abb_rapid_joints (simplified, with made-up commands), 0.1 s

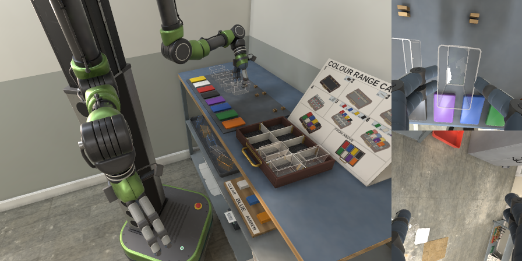R joints 47 -23 126 -2 -109 -13, 294 -426 174, 46 -32 -83, 69 -46 56, 126, tips 0 -75 146, 12 74 147, -12 74 147. L joints 57 -2 95 39 -105 77, 326 475 99, 0 1 -100, 60 -80 0, 45, tips 0 31 145, 12 -31 147, -12 -31 147. Torso joints 816. Base. Camera 513 -628 643, -31 73 -60, 94 33 -9
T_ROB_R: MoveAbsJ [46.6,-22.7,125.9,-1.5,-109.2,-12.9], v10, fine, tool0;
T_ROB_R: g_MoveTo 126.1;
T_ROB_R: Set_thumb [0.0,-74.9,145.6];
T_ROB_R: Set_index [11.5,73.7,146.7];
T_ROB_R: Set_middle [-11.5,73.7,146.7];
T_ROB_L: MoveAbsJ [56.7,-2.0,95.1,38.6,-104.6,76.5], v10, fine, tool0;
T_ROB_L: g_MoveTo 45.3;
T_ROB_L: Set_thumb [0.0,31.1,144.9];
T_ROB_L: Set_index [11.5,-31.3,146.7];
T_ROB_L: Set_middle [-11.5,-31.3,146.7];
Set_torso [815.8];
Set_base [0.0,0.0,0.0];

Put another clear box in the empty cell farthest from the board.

T_ROB_R: Set_index [11.5,73.6,146.8];
T_ROB_R: Set_middle [-11.5,73.6,146.8];
T_ROB_L: MoveAbsJ [46.9,-4.5,100.1,40.0,-100.3,85.9], v400, fine, tool0;
T_ROB_L: g_MoveTo 30.6;
T_ROB_L: Set_thumb [0.0,23.1,142.9];
T_ROB_L: Set_index [11.5,-22.6,145.3];
T_ROB_L: Set_middle [-11.5,-22.6,145.4];
Set_base [0.1,-0.1,0.0];
